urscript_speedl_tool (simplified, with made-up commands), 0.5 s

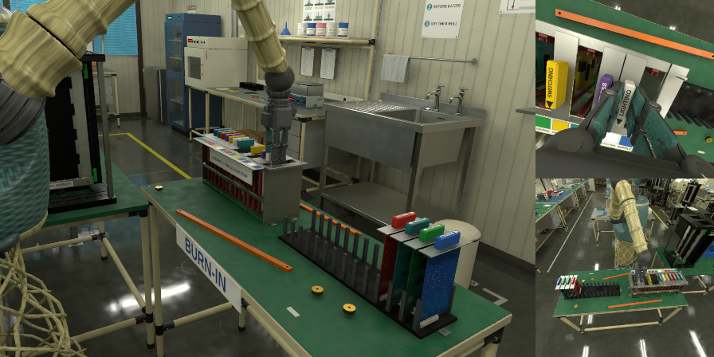R 38 336 1244, 0 100 0, 54 0 -84, 17. Base. Camera 538, 1 32 95, 100 -4 0

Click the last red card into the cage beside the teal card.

speedl(in_tool([-0.003, 0.042, -0.114, 0.00, 0.00, 0.26]), a=5)
rq_move(215)
set_base([0.000, 0.000, 0.000])
